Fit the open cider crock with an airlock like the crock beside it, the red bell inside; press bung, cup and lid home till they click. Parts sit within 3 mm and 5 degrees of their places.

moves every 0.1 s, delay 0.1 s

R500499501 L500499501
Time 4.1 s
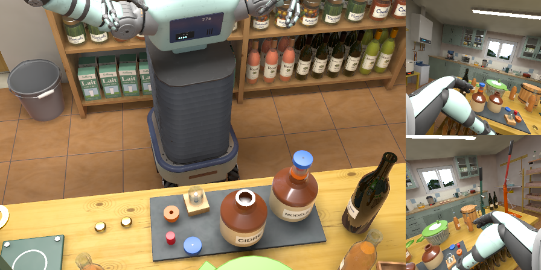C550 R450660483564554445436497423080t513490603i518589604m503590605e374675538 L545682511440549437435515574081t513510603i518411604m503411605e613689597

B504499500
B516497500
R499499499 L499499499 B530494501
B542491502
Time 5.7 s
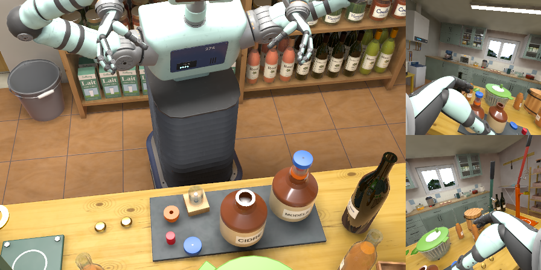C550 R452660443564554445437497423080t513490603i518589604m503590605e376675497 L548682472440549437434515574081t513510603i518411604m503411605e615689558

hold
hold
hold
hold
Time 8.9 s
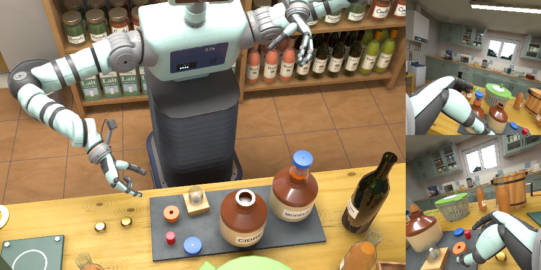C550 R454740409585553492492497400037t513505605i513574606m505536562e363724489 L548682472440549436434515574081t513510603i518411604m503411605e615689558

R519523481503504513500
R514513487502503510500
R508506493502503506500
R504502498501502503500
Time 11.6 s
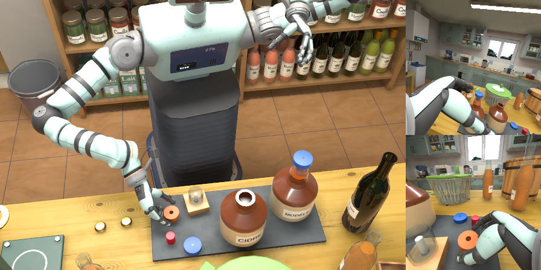C550 R471759401572569491487500401034t513507605i513572606m505536562e380738468 L548682472440549437434515574081t513510603i518411604m503411605e615689559

Rt500503500i500497500
Ri500497500
Rt500503500i500497500
Rt500503500i500496500
Rt500503500i500495500
Rt500504500i500495500
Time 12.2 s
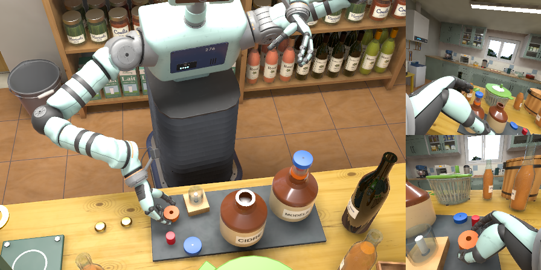C550 R471759401572569491487500401028t513511605i513567606m505536562e380738468 L548682472440549437434515574081t513510603i518411604m503411605e615689559

Rt499504500i499494500
Rt499504500i499493500
Rt500503499i500495499
Rt501510498i502490497m500500498
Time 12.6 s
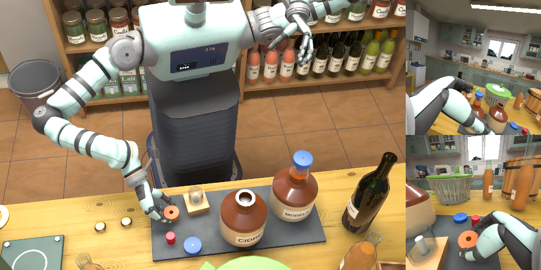C550 R471759401572568491487500401023t513513605i512562606m505536562e380738468 L548682472440549437434515574081t513510603i518411604m503411605e615689559

Rt501517497i502485496m500500497
Rt501517496i502485496
Rt501518496i502484496m500500497
hold
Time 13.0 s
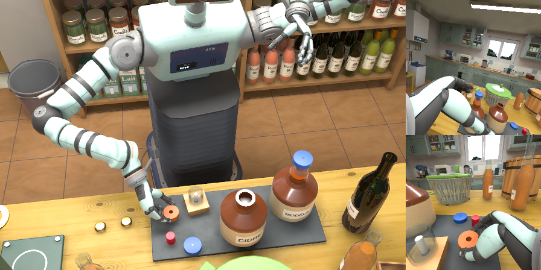C550 R471759401572569491487500401021t513515604i513561605m505536560e380738468 L548682472440549437434515574081t513510603i518411604m503411605e615689559

Rm500500497
hold
hold
R502490499m500500498
R505479497
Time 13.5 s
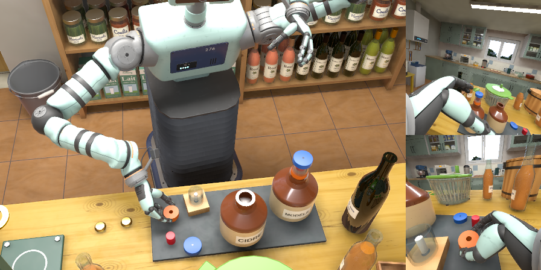C550 R471759401572569491487500401021t513515604i513561605m505537556e380738468 L548682472440549437434515574081t513510603i518411604m503411605e615689559

R511470492
R517463488m500501498
R522459487
R525458488
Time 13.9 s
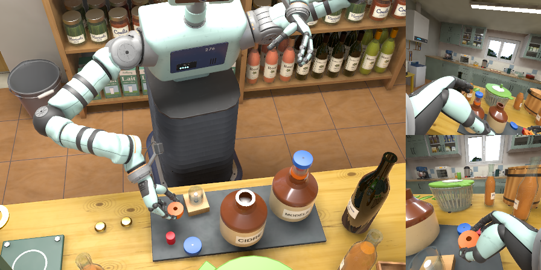C550 R476747397572569491487500401021t513515604i513561605m505537554e384733463 L548682472440549436434515574081t513510603i518411604m503411605e615689559

R528458490
R531459493
R533462496
R534466498500499499500
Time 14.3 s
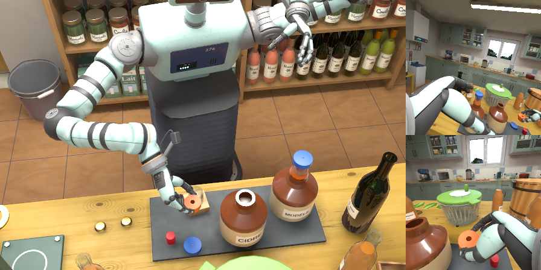C550 R490728392572569491488500401022t513515604i513561605m505538553e401723451 L548682472440549436434515574081t513510603i518411604m503411605e615689559

R531473501
R526480503e527492490
R518487504499500500500e520497493
R510492503
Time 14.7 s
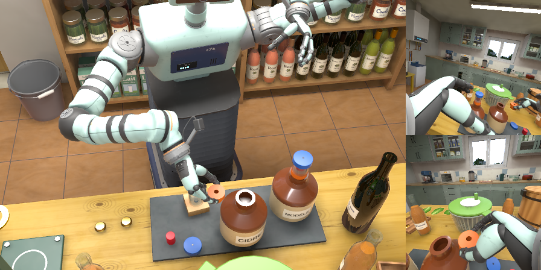C550 R503718392573568492489501401022t513515604i513561605m505538553e412718446 L548682472440549436434515574081t513510603i518411604m503411605e615689558

R505495502
R502497502
hold
hold
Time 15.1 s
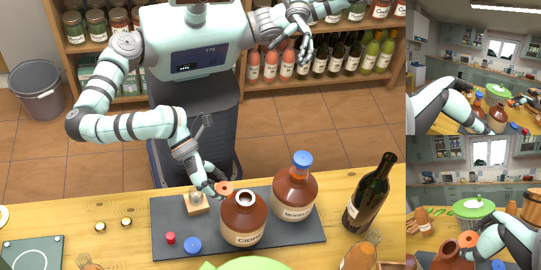C550 R505717392572568492489500401022t513515604i513561605m505538553e413718446 L548682472440549437434515574081t513510603i518411604m503411605e615689558

hold
hold
Rt502517497
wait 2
R509498500501500505500
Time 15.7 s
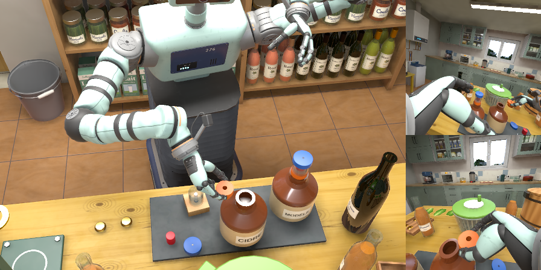C550 R505717392573568492489500401022t513515604i513561605m505538553e413718446 L548682472440549437434515574081t513510603i518411604m503411605e615689558

R519498500502500511500
R527498501502500515500
R529498501502500516500
R522500501501500513500
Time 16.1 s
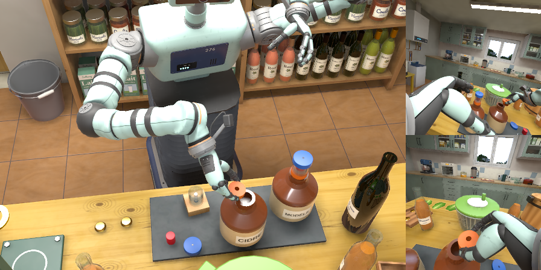C550 R514717392560580494489501401022t514515604i513561605m505538553e423711444 L548682472440549436434515574081t513510603i518411604m503411605e615689558

R513502501501500508500
R505504501
R500505501500500501500
R500503501e502499500
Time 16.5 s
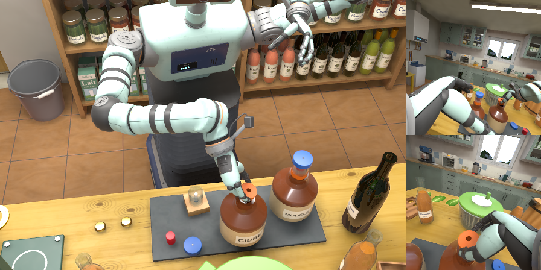C550 R519719392551586496489502401022t514515605i513561605m505538553e433705444 L548682472440549437434515574081t513510603i518411604m503411605e615689558

R501501501e501496501
R501500501
R501499501
R500500501499500498500
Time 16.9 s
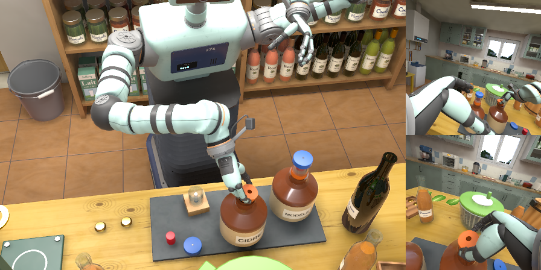C550 R520720392551586496489501401022t514515604i513561605m505538553e433704444 L548682472440549436434515574081t513510603i518411604m503411605e615689559

R499501500499500495500
R496502501499500490500
R494502501499500486500
R493504501498500484500
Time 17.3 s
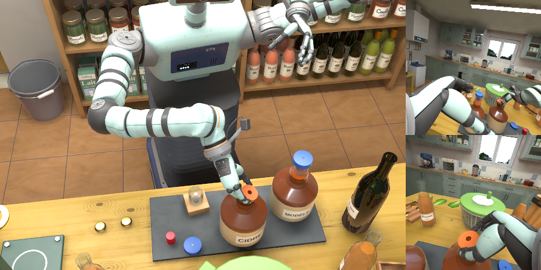C550 R520721392562578494489501401022t514515605i513561605m505538553e428710443 L548682472440549437434515574081t513510603i518411604m503411605e615689559

R492504501498500484500
R494503501499500490500
R498501501500500496500
hold
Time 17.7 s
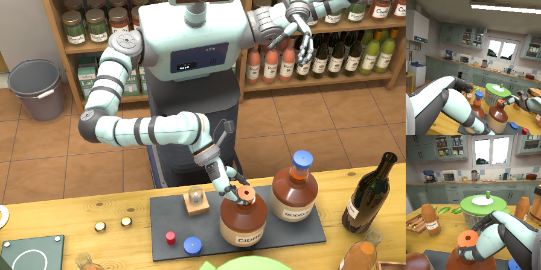C550 R518722392573568493489501401022t515515605i514561605m505538553e423717444 L548682472440549436434515574081t513510603i518411604m503411605e615689559

hold
R499503501500500501500t500521495i502480495
R500506501501500502500t501529491i503473490
R500508501501500502500t500530491i503472490
R500509501t499530490i503470489
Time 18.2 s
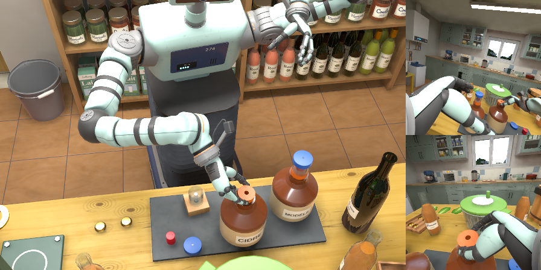C550 R518723392573568493489501401021t516516604i514561605m505538553e423717444 L548682472440549436434515574081t513510603i518411604m503411605e615689559

R499510501
R500511501
hold
hold
